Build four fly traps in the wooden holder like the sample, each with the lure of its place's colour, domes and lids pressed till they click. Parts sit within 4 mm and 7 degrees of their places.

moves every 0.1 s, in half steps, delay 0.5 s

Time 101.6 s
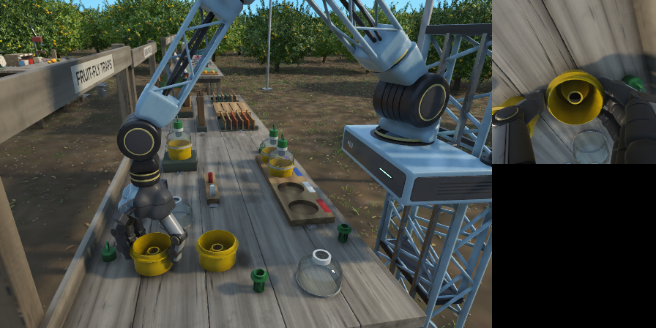C523 R449615398499600500406499535089t500443676i530547678m500555678r470547678e522456418

hold
hold
hold
B499500500
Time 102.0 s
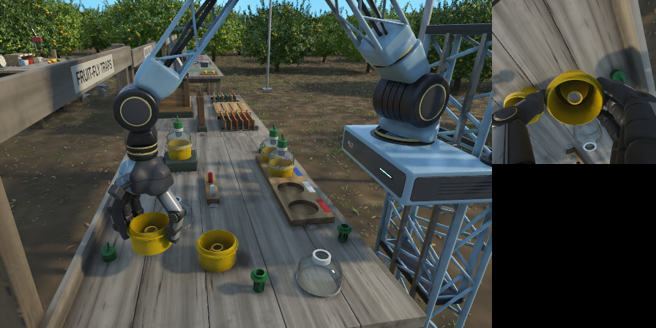C523 R449599398499600500406499535088t500443676i530546678m500554678r470546678e530448421

B492500500
B479500500
B464500500
B452500500
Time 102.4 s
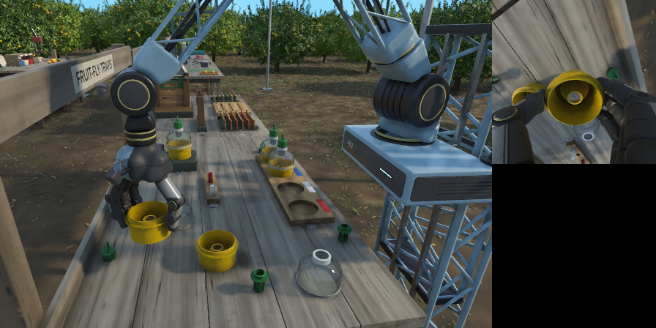C523 R449596398499600500406499535088t500443676i530546678m500554678r470546678e531447421

B444500500
B440500499
B440500499
B444500500
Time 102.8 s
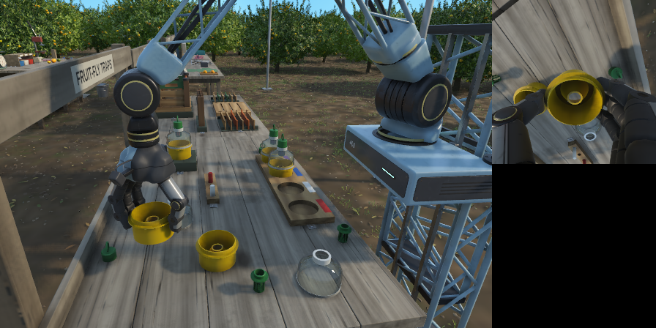C523 R454596399500600500406500535088t500443676i530546678m500554678r470546678e538447422

R498500500 B453500500
B466500500
B481500500
hold
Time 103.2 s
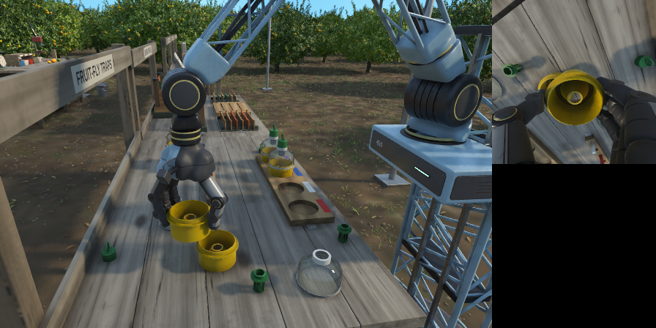C523 R478596402499600500406499535088t500443676i530546678m500554678r470546678e562447424

R498502500500500498500
hold
hold
hold
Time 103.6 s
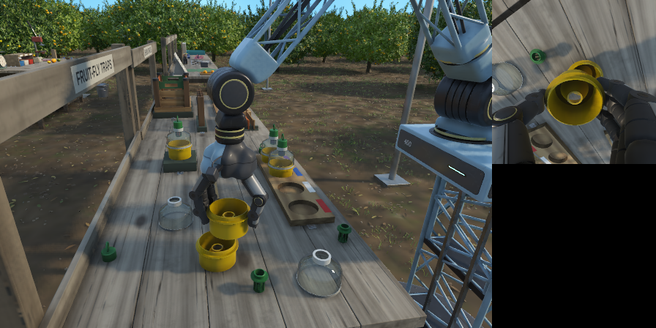C523 R495595404499600500406499535088t500443676i530546678m500554678r470546678e577447426

hold
R500478502
R505458508
R518456535
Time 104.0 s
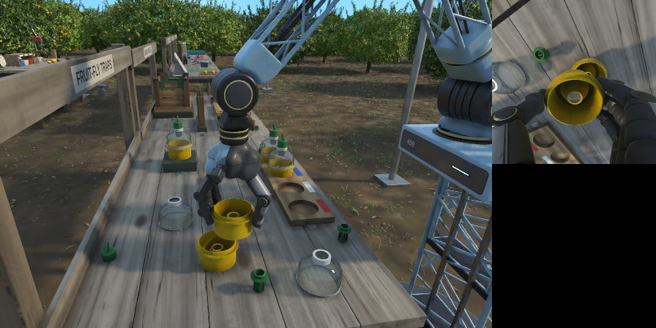C523 R496596404500600500406500535088t500443676i530546678m500554678r470546678e577447426

R534472566500498500500
R544488589
R548500597500498500500
R552508597
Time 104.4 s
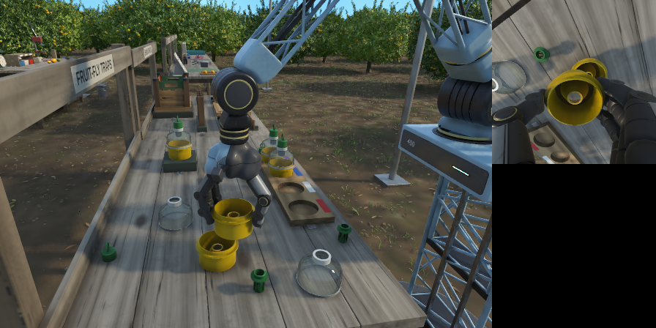C523 R496593404500600500406500535088t500443676i530546678m500554678r470546678e579445427

R552512597500498500500
R550514597
R550516597502498500500
R548518595
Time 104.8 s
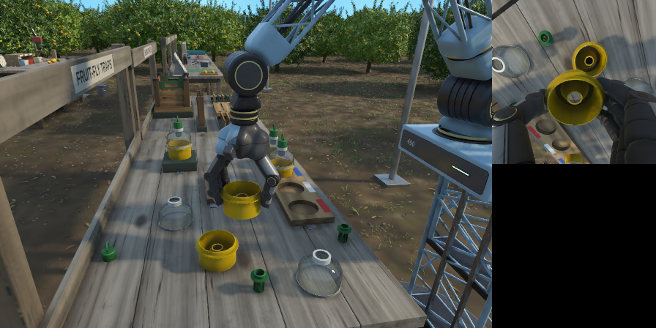C523 R503588418499600500406500534088t500443676i530546678m500554678r470546678e585438436

R550520595502496498500
R550522595
R550522595500498500500
R550524595
